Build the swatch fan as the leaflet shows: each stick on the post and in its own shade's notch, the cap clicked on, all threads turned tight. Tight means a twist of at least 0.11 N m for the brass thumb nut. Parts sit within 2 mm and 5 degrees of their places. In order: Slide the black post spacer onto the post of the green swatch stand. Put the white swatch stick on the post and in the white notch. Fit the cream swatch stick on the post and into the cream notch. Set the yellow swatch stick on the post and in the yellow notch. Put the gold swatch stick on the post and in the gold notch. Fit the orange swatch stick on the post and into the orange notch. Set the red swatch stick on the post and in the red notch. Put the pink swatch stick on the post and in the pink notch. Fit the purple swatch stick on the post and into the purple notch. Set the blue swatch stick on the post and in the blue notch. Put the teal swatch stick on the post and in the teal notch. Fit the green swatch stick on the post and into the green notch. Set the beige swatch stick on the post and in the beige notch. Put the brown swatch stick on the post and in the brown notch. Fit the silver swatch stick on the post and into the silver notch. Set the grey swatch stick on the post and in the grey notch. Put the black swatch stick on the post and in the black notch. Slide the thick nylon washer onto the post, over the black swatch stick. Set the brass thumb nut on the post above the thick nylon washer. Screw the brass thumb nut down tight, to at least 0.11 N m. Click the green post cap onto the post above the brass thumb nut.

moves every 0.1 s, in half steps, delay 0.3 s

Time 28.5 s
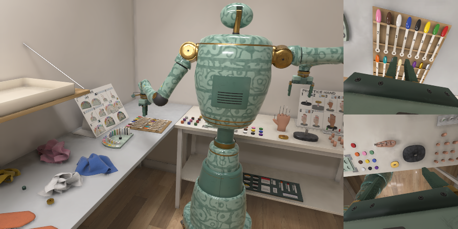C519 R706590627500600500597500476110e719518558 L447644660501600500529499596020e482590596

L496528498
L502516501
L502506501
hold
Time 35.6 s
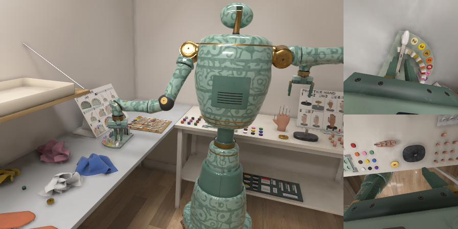C519 R706590627500600500597500476110e719518558 L423656584500600500400500497020e492589570

L505450504500504500500
L510432511500510500500
L524426529500524500500
L542434551498538499500
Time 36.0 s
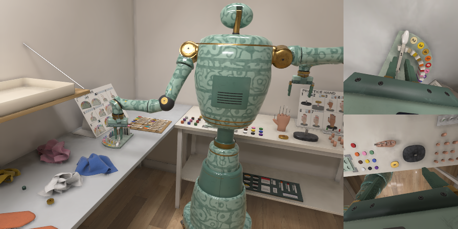C519 R706590627500600500597500476110e719518558 L423651584500600500400500498020e493589569

L560454575498556499500e525512503
L570474591498568499500
L577490599499574497500
L579498599499576497500
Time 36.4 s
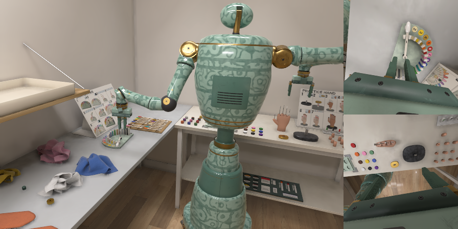C519 R706590627500600500597500476110e719518558 L433637597499600500405499530020e497590567

L578502601501576498500e517514519
L578502601501578498500e512514526
L578502601501578498500e504512529
L578502601500576500500e496510531
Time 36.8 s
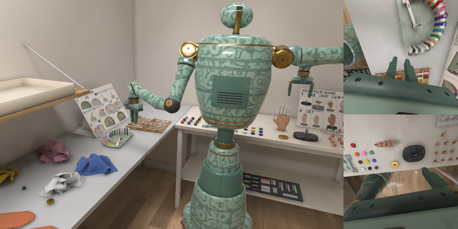C519 R706590627500600500597500476110e719518558 L447636614499600500429500570020e502593569

L578506601500574500500e493512539
L576512600499576497500e492512545
L573526594499572497500
L567538587501566498500
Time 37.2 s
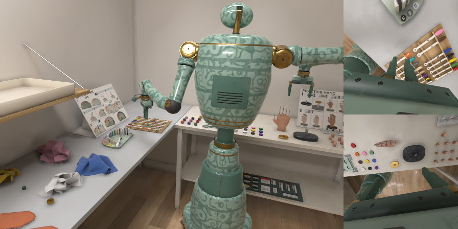C519 R706590627500600500597500476110e719518558 L463637636499600500477500597020e502595576

L551552566501550498500
L531558541502532501500
L514552518502514501500
L504536506
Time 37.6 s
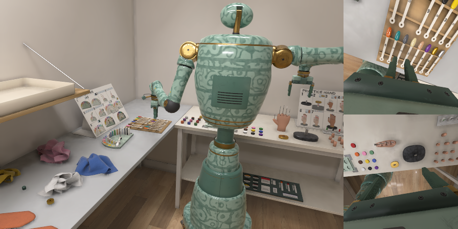C519 R706590627500600500597500476110e719518558 L477644653500600499523501597020e500597586

L500516500
hold
L498500499
hold
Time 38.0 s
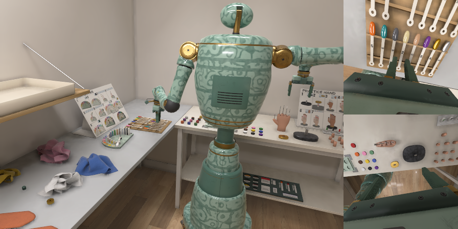C519 R706590627500600500597500476110e719518558 L479652655500600500529500596020e501597586

hold
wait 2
L499512502
L499524502
L499530502
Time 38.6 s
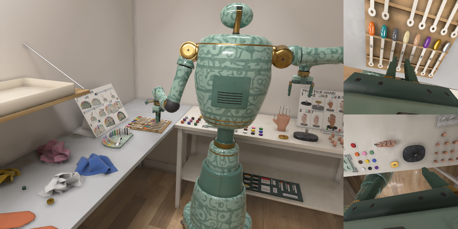C519 R706590627500600500597500476110e719518558 L478652655500600500529500596020e500597586

L499528502
L499516502
L500504500500500500486
L500500500
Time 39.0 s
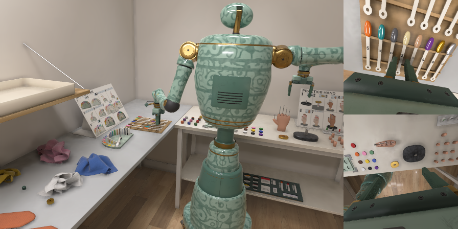C519 R706590627500600500597500476110e719518558 L478658656500600500529500596020e500597587

hold
hold
L498500499
L498500499500500500497
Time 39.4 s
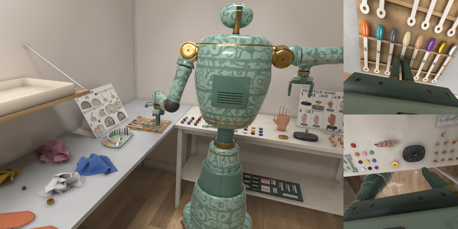C519 R706590627500600500597500476110e719518558 L478658656500600500529500596007e500597587

L498500499500500500504
L500500500
hold
L500494500
L500480500
L497458496500498500500
L494432490500496500500
L480416477500484500500
L463418456498470499500
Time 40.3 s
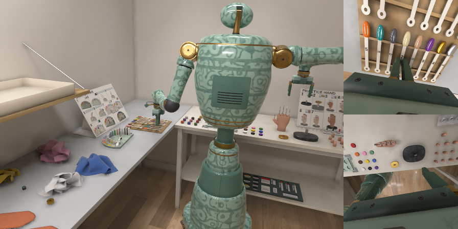C519 R706590627500600500597500476110e719518558 L478656656500600500529500596007e500597587

L441438432499454497500
L423464415500440500500
L413484403500432500500
L408494399500430500500
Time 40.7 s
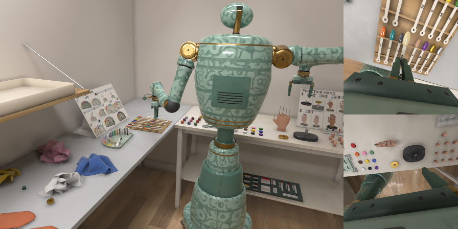C519 R706590627500600500597500476110e719518558 L470638647500600500508500600007e500597583

L408498399500430500500
L408500399499430502500
L408500399499430502500
L408498399500430500500e479486488
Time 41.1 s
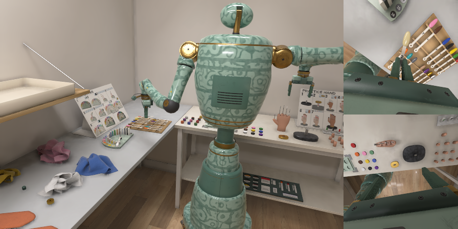C519 R706590627500600500597500476110e719518558 L454636630501600501466499594007e499594574

L409500402500430500500
L409500402499430502500
L418502411499438502500
L432504428499448502500
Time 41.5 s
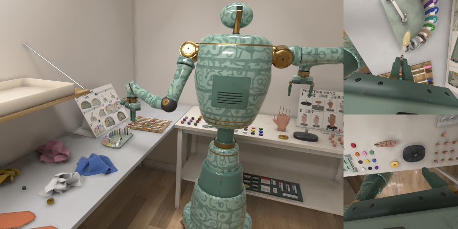C519 R706590627500600500597500476110e719518558 L435636609501600501424500565007e495590571

L453506449499464502500
L472508471499480502500
L486508487499490502500
hold
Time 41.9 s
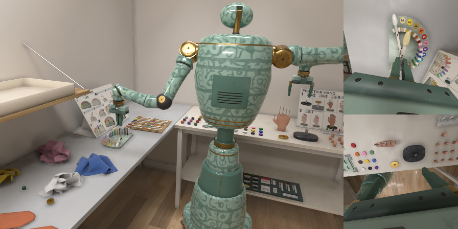C519 R706590627500600500597500476110e719518558 L419637591501600500403501526007e487586570

hold
hold
hold
hold
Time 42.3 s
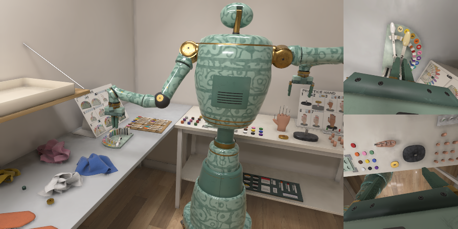C519 R706590627500600500597500476110e719518558 L417638589500600500402500522007e487586570

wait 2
L507500490
L512502479
L516504475
L516504476
L510506485
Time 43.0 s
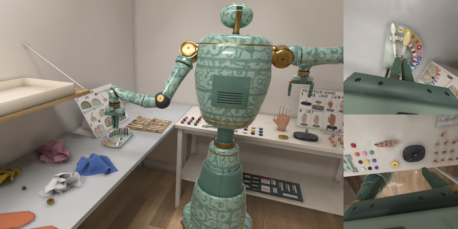C519 R706590627500600500597500476110e719518558 L419639587500600500402500522007e488586569

L503510495
L500514500
L499518502
L498530499
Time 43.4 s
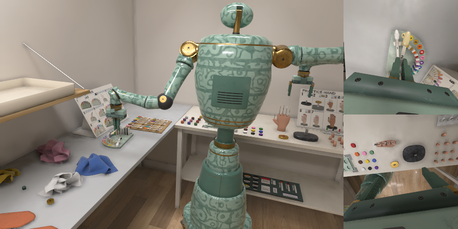C519 R706590627500600500597500476110e719518558 L421640584500600500402500522007e491587567

L498540499
L498548499
L500548500
L500540500
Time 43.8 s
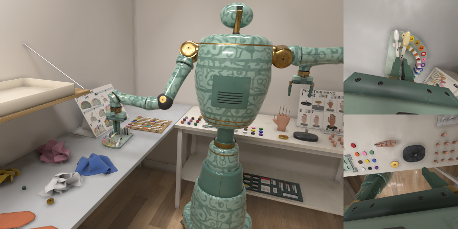C519 R706590627500600500597500476110e719518558 L421646584500600500402500522007e490587568

L500528500500500500513
L500514500
hold
hold
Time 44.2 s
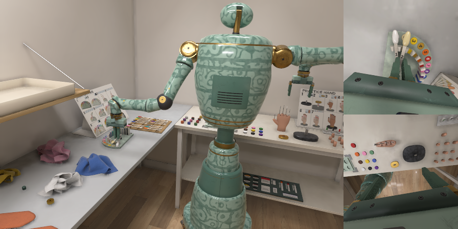C519 R706590627500600500597500476110e719518558 L421655584500600500402500522012e490588570

hold
hold
L500486500
L501470503
L503446508500504500500
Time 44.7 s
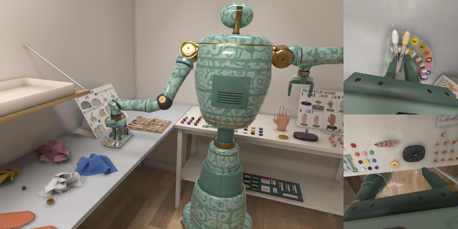C519 R706590627500600500597500476110e719518558 L421655584500600500402500522020e490588570

L508428521500510500500
L516426550500524500500
L527438579500540500500e501510516
L534464607500552500500
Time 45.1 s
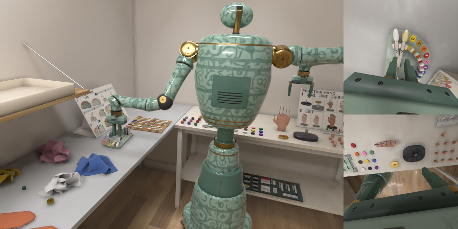C519 R706590627500600500597500476110e719518558 L421645586500600500403500525020e491588568

L538484622498560499500
L539496629499562497500
L540498630501564498500
L540500630501564498500e483508554
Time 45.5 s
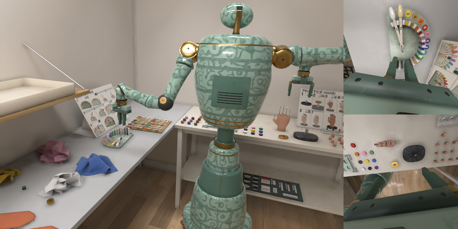C519 R706590627500600500597500476110e719518558 L428636609499600499421500561020e491590573

L541500628500562500500e482506562
L539500629500562500500e478502565
L539500627501562498500e476498569
L539504627501562498500e478494574
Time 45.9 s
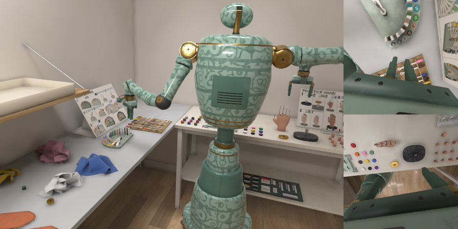C519 R706590627500600500597500476110e719518558 L436636633500600499451500587020e487591584

L539508627501562498500e480492579
L537520624502560501500
L534534616502556501500
L527550588502544501500
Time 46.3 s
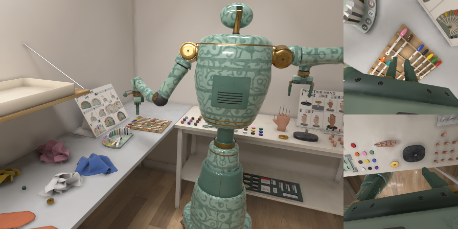C519 R706590627500600500597500476110e719518558 L444637660500600499494501600020e483590600

L517562557503530499500
L509556528503514499500
L502538510
L500520500
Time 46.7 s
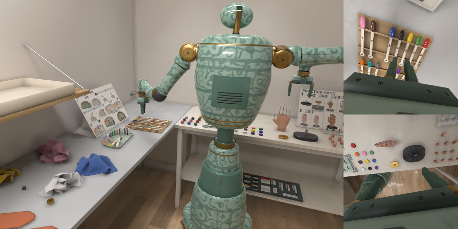C519 R706590628500600500597500476110e719518558 L450647679500600499527501596020e481588614

hold
L498500499500500500500
hold
L500500500
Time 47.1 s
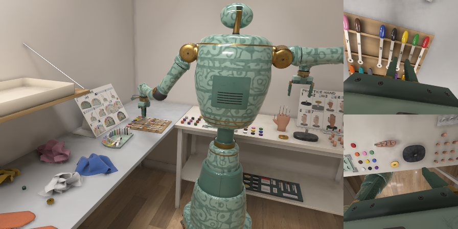C519 R706590627500600500597500476110e719518558 L450652680500600500529500596020e482588615

hold
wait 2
L501512498
L502524496
L503528499
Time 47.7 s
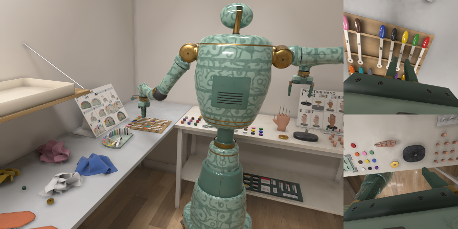C519 R706590627500600500597500476110e719518558 L450652680500600500529500596020e482588615

L500526500
L500516500
L501506498500502500486
L498500499
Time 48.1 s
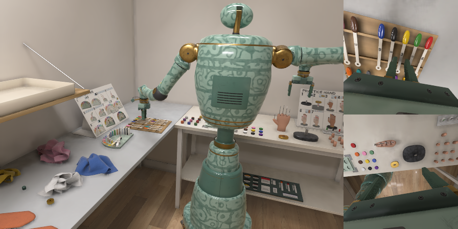C519 R706590627500600500597500476110e719518558 L451657680500600500529500596020e483588616

L498498499500500500500
hold
L500500500
hold
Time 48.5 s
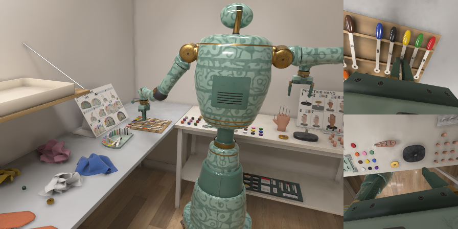C519 R706590627500600500597500476110e719518558 L450658679500600500530500596007e483588617

hold
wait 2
L498488499
L499472497
L498448495500498500500
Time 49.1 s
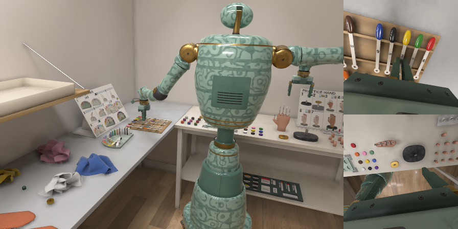C519 R706590627500600500597500476110e719518558 L450658680500600500529500596007e483588617

L497428488500494500500
L489418466500486500500
L479422441500474500500
L468444414500462500500
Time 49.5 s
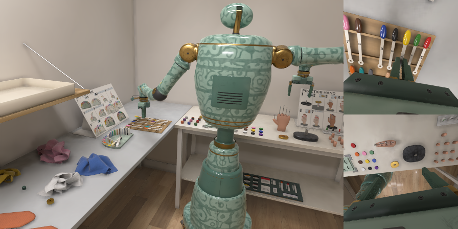C519 R706590627500600500597500476110e719518558 L450649678500600500527500596007e482588613

L459470394498452499500
L456488382498448499500
L454496378501446498500
L454500378500446500500
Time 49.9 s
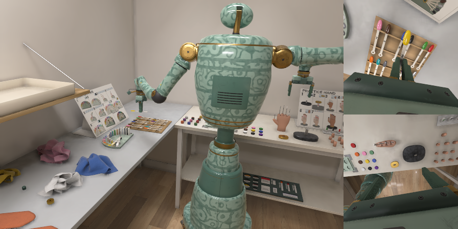C519 R706590627500600500597500476110e719518558 L443636659500600500498500600007e481589601

L455500379498446499500
L455500379498446499500e517498446
L453500380500444500500e516496452
L454500378500444500500e511492454
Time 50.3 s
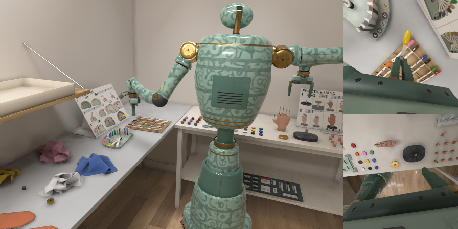C519 R706590627500600500597500476110e719518558 L434636637500600501464500593007e484590585

L454500381500446500500e504490458
L455502384498448499500
L460504393497452501500
L465504410499460502500
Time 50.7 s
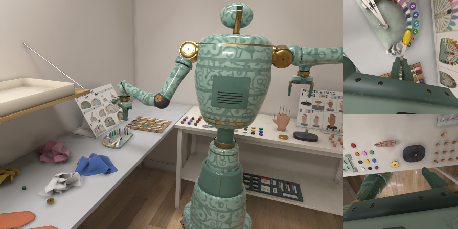C519 R706590627500600500597500476110e719518558 L425636612500600501430500572007e486588576

L473506432499470502500
L484506459500482500500
L493508481500492500500
L498506495
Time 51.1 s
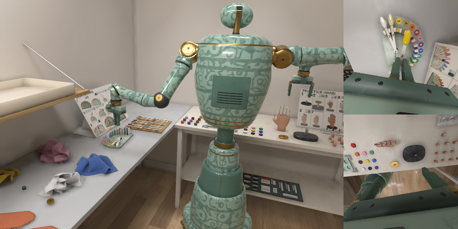C519 R706590627500600500597500476110e719518558 L417637593500600500412500548007e485585570

hold
L500500500
hold
hold
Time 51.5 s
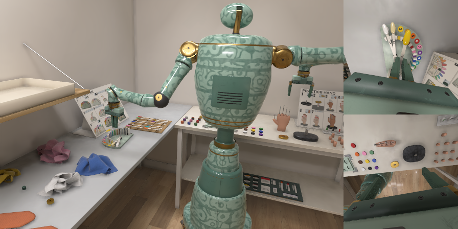C519 R706590627500600500597500476110e719518558 L416638590500600500411500545007e485585570

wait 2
L502500490
L507502481500498500500
L509504476
L508504477
L505508485
L503512495
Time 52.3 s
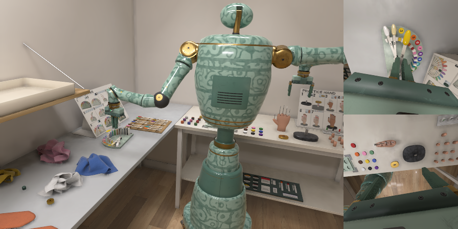C519 R706590627500600500597500476110e719518558 L417639588500600500410500544007e487585568

L500514500
L499518502
L499528502
L500538500
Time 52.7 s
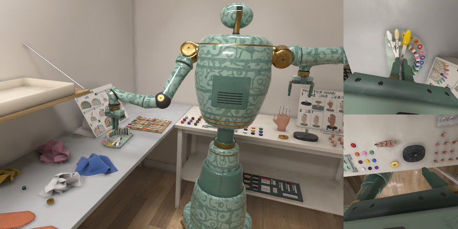C519 R706590627500600500597500476110e719518558 L418641585500600500410500544007e488586567

L498544499
L498544499
L500538500
L500528500499500502513
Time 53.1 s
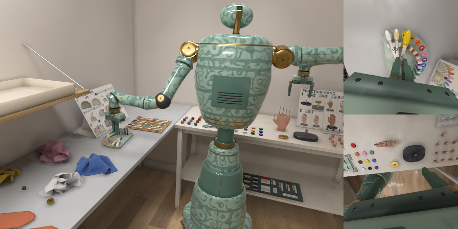C519 R706590627500600500597500476110e719518558 L418647585500600500410500544007e488586569

L500516500
L500504500
hold
hold
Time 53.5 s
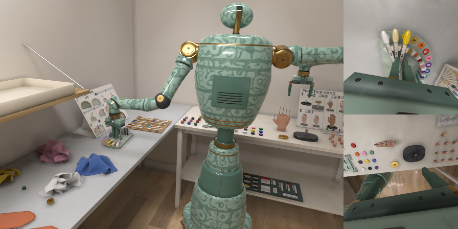C519 R706590627500600500597500476110e719518558 L418655585500600500410500545020e488587570

hold
L500486500
L502470501
L506448505500502500500
L515430516500508500500
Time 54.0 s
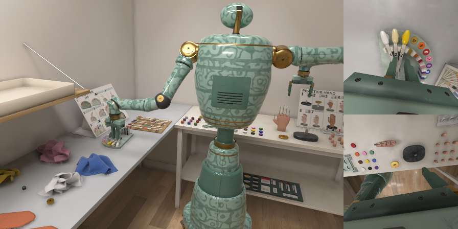C519 R706590627500600500597500476110e719518558 L418655585500600500410500545020e488587570

L531428541500518500500e517506497
L551442566499530497500e522514506
L565464588499540497500
L575486599499544497500
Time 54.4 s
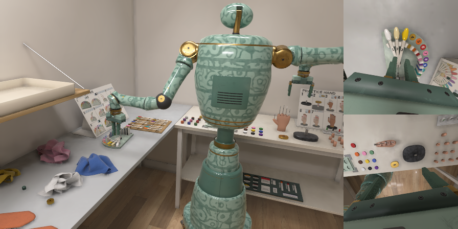C519 R706590627500600500597500476110e719518558 L420643588499600500412499548020e490587568

L579496608500548500500
L579500608501548498500e524520529
L579502608501548498500e516520536
L579502608499548497500e511518538
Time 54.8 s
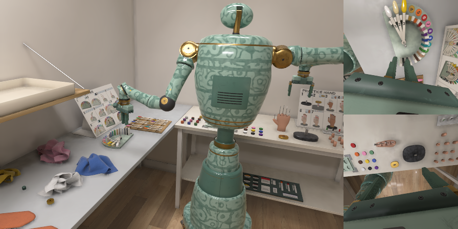C519 R706590627500600500597500476110e719518558 L434636606499600500429500571020e496591570

L579502608499548497500e506516543
L579500608501548498500e504514548
L579500608500546500500e504514553
L577500607500546500500e501512558
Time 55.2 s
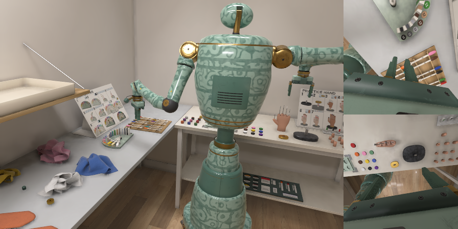C519 R706590627500600500597500476110e719518558 L452636632500600499462501592020e499595578

L577504607501548498500e501510564
L577510605501548498500
L574522601501544498500
L570534595501542498500
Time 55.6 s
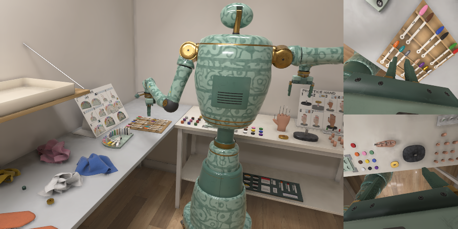C519 R706590627500600500597500476110e719518558 L467636651499600499491501600020e499597591

L552552573501532498500
L532562549502520501500
L516554523503510499500
L506538507
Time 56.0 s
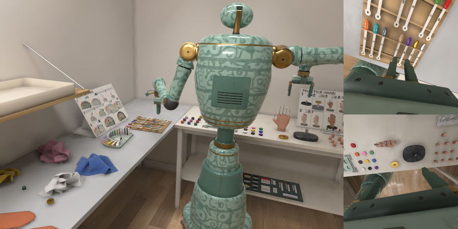C519 R706590627500600500597500476110e719518558 L482642672500600499523501597020e499598604

L500520500
hold
hold
hold
